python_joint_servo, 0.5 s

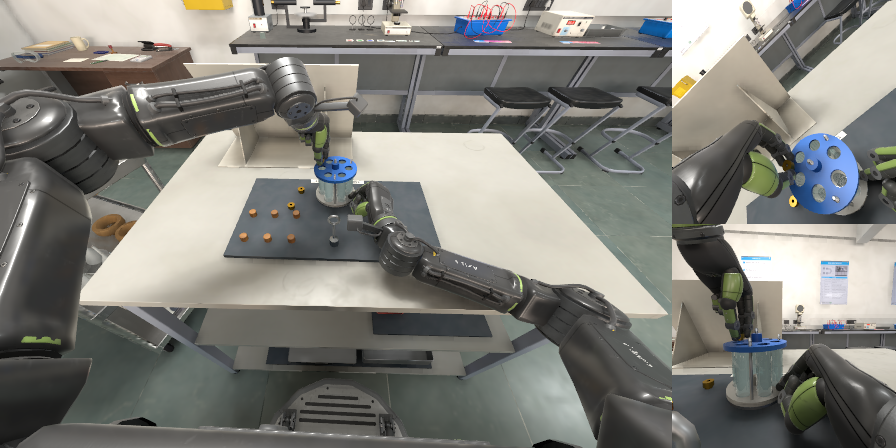R joints 49 33 -71 115 -20 -61 115, 547 -18 876, 62 54 -57, 78 -32 54, 0, tips 21 44 81, 17 51 125, 6 43 74, -10 41 66, -22 39 60. L joints 104 25 -94 88 66 -70 63, 596 62 962, 8 -1 -100, -99 10 -8, 10, tips 15 -33 124, 24 -57 126, 6 -58 126, -9 -40 64, -21 -39 57. Torso joints 307. Base. Head 2 48. Camera 94 5 1275, 67 3 -74, 4 -100 0
right.servo_j([0.855, 0.585, -1.245, 2.011, -0.341, -1.071, 2.009])
right.gripper.move(0.000)
right.move_thumb(0.021, 0.044, 0.081)
right.move_index(0.017, 0.051, 0.125)
right.move_middle(0.006, 0.043, 0.074)
right.move_ring(-0.010, 0.041, 0.066)
right.move_little(-0.022, 0.039, 0.060)
left.servo_j([1.807, 0.441, -1.648, 1.530, 1.154, -1.222, 1.092])
left.gripper.move(0.010)
left.move_thumb(0.015, -0.033, 0.124)
left.move_index(0.024, -0.057, 0.126)
left.move_middle(0.006, -0.058, 0.126)
left.move_ring(-0.009, -0.040, 0.064)
left.move_little(-0.021, -0.039, 0.057)
torso.move(0.307)
base.move(0.000, 0.000, 0.000)
head.move(0.041, 0.838)

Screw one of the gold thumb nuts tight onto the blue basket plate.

right.servo_j([0.853, 0.582, -1.248, 1.999, -0.336, -1.065, 2.011])
right.move_thumb(0.021, 0.045, 0.080)
right.move_index(0.016, 0.053, 0.125)
right.move_ring(-0.010, 0.040, 0.066)
right.move_little(-0.022, 0.039, 0.061)
left.servo_j([1.663, 0.526, -1.454, 1.339, 1.652, -1.021, -0.058])
left.gripper.move(0.000)
left.move_thumb(0.014, -0.044, 0.121)
left.move_index(0.022, -0.049, 0.122)
left.move_middle(0.006, -0.051, 0.123)
left.move_ring(-0.010, -0.040, 0.059)
left.move_little(-0.021, -0.039, 0.054)
